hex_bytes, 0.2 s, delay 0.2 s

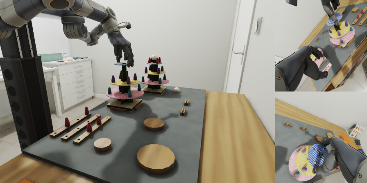R -64 104 778, 1 100 0, 58 0 -81, 88, tips 14 -3 124, 24 99 125, 6 100 125, -10 42 57, -22 42 51. L -94 106 1024, 0 100 0, -74 0 68, 52, tips 15 -13 125, 23 -80 126, 6 -81 126, -10 -40 66, -21 -39 60. Base. Camera 326, 0 30 95, 100 0 0

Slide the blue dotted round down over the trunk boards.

7FE7F78548008008003C880080080080080080080080080080080080080080080080080080080080080074D800800800800800800800800800800800800800800800800800800
